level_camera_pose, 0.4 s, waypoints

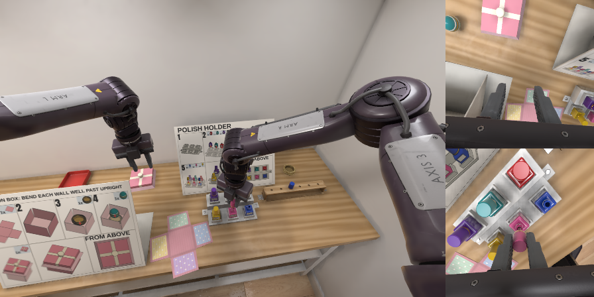R 39 590 355, 0 100 -1, 86 0 -51, 19. L -283 483 434, 0 100 0, 95 0 31, 40. Base. Camera 697, 0 68 74, 100 0 0
R510648339500600499586500449019 L429621358500600500595500531040 B500500500

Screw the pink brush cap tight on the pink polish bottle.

R510654339500600500586500449000
